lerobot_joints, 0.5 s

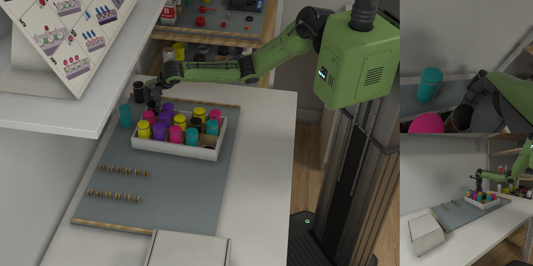R joints 18 34 85 -88 74, 518 -485 102, 9 3 -100, 20 -98 -2, 37, tips 15 19 125, 24 71 126, 6 71 125, -10 42 56. Torso joints 748. Base. Camera 940 984 1293, -29 -69 -66, -92 38 0
{"j1.pos": 17.9, "j2.pos": 34.3, "j3.pos": 84.7, "j4.pos": -88.3, "j5.pos": 73.6, "grip.pos": 39, "thumb_x.pos": 14.7, "thumb_y.pos": 18.8, "thumb_z.pos": 124.5, "index_x.pos": 23.9, "index_y.pos": 71.2, "index_z.pos": 125.7, "middle_x.pos": 6.1, "middle_y.pos": 70.6, "middle_z.pos": 125.1, "ring_x.pos": -10.4, "ring_y.pos": 42.3, "ring_z.pos": 56.0, "t1.pos": 748.4, "forward.pos": 0.0, "left.pos": 0.0, "turn_left.pos": 0.0}

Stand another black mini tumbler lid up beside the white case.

{"j1.pos": 17.9, "j2.pos": 34.2, "j3.pos": 84.6, "j4.pos": -88.1, "j5.pos": 73.7, "grip.pos": 42, "thumb_x.pos": 14.6, "thumb_y.pos": 16.3, "thumb_z.pos": 124.6, "index_x.pos": 23.8, "index_y.pos": 73.4, "index_z.pos": 125.8, "middle_x.pos": 6.1, "middle_y.pos": 72.9, "middle_z.pos": 125.4, "ring_x.pos": -10.4, "ring_y.pos": 41.5, "ring_z.pos": 56.0, "t1.pos": 748.2, "forward.pos": 0.0, "left.pos": 0.0, "turn_left.pos": 0.0}
